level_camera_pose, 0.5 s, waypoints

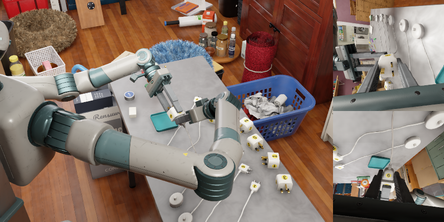R 34 1015 1134, -54 68 50, -79 -20 -59, 31. L 10 1011 1167, 46 44 -77, -41 88 25, 44. Camera 1151, -2 65 76, 100 2 0
R509754533446568550421480441031 L503753542546544423459588525044

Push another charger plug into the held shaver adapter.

R509754533446567551421480442019 L503753542546543422460588525063
